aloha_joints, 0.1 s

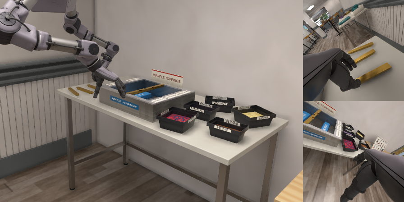R joints -38 54 127 -153 42 -157, 269 -280 1014, 0 0 -100, 97 25 0, 96, tips 15 -12 123, 26 105 124, 5 106 125, -16 106 122, -40 102 103. L joints -17 43 77 65 -97 -144, 144 521 876, -6 5 -100, 67 74 -1, 36, tips 15 -22 124, 23 -72 126, 5 -72 126, -13 -73 122, -34 -73 109. Torso joints 670. Base. Camera 355 -1599 1427, 7 95 -31, 100 -6 4
[-0.296, 0.745, 1.352, 1.141, -1.688, -2.505, 0.37, 0.015, -0.022, 0.124, 0.023, -0.072, 0.126, 0.005, -0.072, 0.126, -0.013, -0.073, 0.122, -0.034, -0.073, 0.109, -0.668, 0.942, 2.212, -2.676, 0.738, -2.745, 1.00, 0.015, -0.012, 0.123, 0.026, 0.105, 0.124, 0.005, 0.106, 0.125, -0.016, 0.106, 0.122, -0.040, 0.102, 0.103, 0.670, 0.000, 0.000, 0.000]

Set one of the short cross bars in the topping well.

[-0.252, 0.696, 1.211, 1.013, -1.676, -2.685, 0.37, 0.015, -0.021, 0.124, 0.023, -0.072, 0.126, 0.005, -0.072, 0.126, -0.013, -0.073, 0.122, -0.034, -0.074, 0.109, -0.667, 0.941, 2.212, -2.676, 0.739, -2.746, 1.00, 0.015, -0.012, 0.123, 0.026, 0.105, 0.124, 0.005, 0.106, 0.125, -0.016, 0.106, 0.122, -0.040, 0.102, 0.103, 0.670, 0.000, 0.000, 0.000]
